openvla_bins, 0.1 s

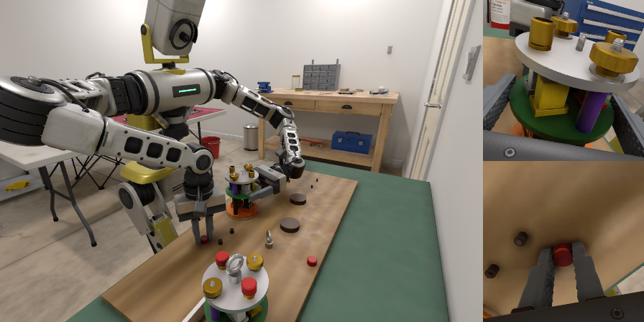R -94 189 618, 3 93 36, -92 17 -37, 20. L 4 83 719, -82 30 -48, -56 -29 78, 94. Base. Camera 424, -2 -93 -36

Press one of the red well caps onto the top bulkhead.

128 117 124 128 128 128 0 128 128 128 128 128 128 196 128 128 128
